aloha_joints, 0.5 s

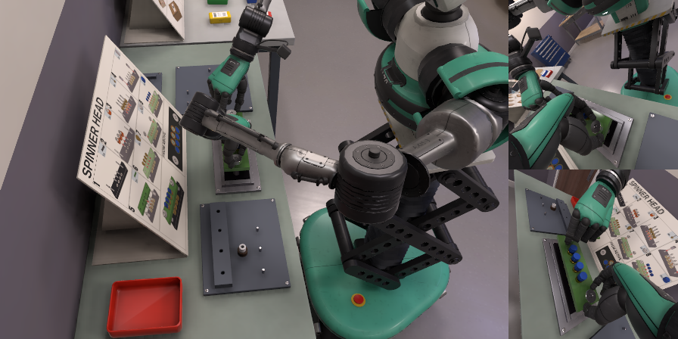R joints 129 48 -127 121 79 -36 36, 471 -76 75, 0 0 -100, 74 68 0, 17, tips 14 25 124, 15 69 126, 6 44 71, -10 41 63, -22 40 57. L joints 106 38 -103 86 133 -76 -86, 472 80 77, 2 0 -100, 59 81 1, 17, tips 15 -25 124, 15 -68 125, 6 -44 71, -10 -40 64, -21 -39 57. Torso joints 222. Base. Camera 522 783 808, -9 -67 -74, -99 11 2
[1.857, 0.657, -1.799, 1.508, 2.329, -1.329, -1.500, 0.17, 0.015, -0.025, 0.124, 0.015, -0.068, 0.125, 0.006, -0.044, 0.071, -0.010, -0.040, 0.064, -0.021, -0.039, 0.057, 2.257, 0.845, -2.211, 2.117, 1.378, -0.632, 0.625, 0.17, 0.014, 0.025, 0.124, 0.015, 0.069, 0.126, 0.006, 0.044, 0.071, -0.010, 0.041, 0.063, -0.022, 0.040, 0.057, 0.222, 0.000, 0.000, 0.000]

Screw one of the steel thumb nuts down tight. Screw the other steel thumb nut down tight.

[1.855, 0.654, -1.799, 1.504, 2.329, -1.335, -1.507, 0.12, 0.015, -0.030, 0.124, 0.015, -0.065, 0.125, 0.006, -0.044, 0.074, -0.010, -0.040, 0.066, -0.021, -0.039, 0.059, 2.257, 0.842, -2.211, 2.121, 1.358, -0.638, 0.660, 0.11, 0.016, 0.029, 0.124, 0.015, 0.062, 0.125, 0.006, 0.043, 0.075, -0.010, 0.040, 0.066, -0.021, 0.039, 0.059, 0.222, 0.000, 0.000, 0.000]
